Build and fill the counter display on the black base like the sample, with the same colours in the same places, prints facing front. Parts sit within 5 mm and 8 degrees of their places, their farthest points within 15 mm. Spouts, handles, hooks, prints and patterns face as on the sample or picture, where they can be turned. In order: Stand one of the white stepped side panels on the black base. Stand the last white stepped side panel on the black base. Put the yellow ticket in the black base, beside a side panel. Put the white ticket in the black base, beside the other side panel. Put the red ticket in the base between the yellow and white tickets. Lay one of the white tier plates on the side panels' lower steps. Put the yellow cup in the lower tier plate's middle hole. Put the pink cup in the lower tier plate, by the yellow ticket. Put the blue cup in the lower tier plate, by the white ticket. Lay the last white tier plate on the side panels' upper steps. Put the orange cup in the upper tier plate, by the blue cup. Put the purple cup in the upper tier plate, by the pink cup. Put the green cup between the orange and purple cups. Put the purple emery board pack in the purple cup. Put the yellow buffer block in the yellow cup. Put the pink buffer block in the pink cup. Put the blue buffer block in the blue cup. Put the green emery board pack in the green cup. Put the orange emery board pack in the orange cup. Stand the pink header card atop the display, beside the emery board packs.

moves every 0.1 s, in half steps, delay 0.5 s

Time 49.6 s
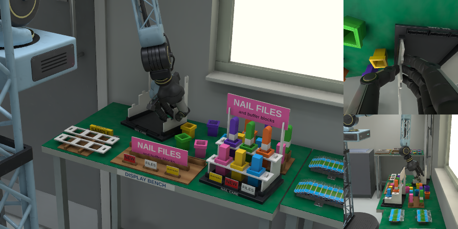C524 R507687674524588541423492563001t500486675i530510678m500509678r470509678e460514655

hold
R499504498t500500499i500501500m500501500r500501500
Rt500499500i500501500m500501500r500501500
Rt500496500i500505500m500505500r500505500
R500500500t500496500
R500490500t500496500i500503500m500503500r500503500
R500476500t500498501i500503500m500503500r500504500
R499460498m500503500
R500452500i500502500
R500462500
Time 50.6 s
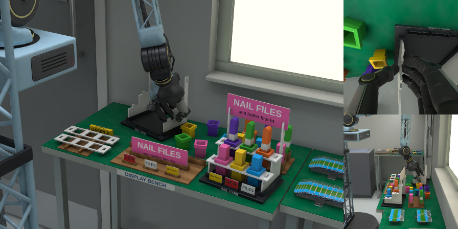C524 R507687674524588541423492563006t500483675i530513678m500513678r470512678e460514655

R500476500i500501500
R501488502
hold
hold
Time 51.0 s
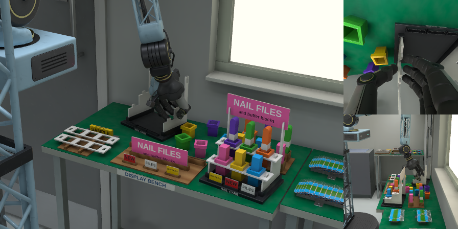C524 R507680674524588541423492563013t500480675i530517678m500517678r470517678e459507652

hold
Rt500496502i500506502m500504502r500506502
Rt500480507i500522505m500521506r500528506
Rt500458507i500572500m500546506r500560504
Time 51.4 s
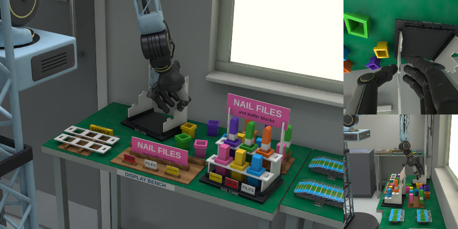C524 R507676674524588541423492563014t500480676i530518678m500518678r470517678e458504650

Rt500439501i500584489m500557500r500588486
Rt500446495i500572481m500553494r500574479
Rt500463493r500549476
Rt500481495i500516490
Rt500488496i500514489r500512491
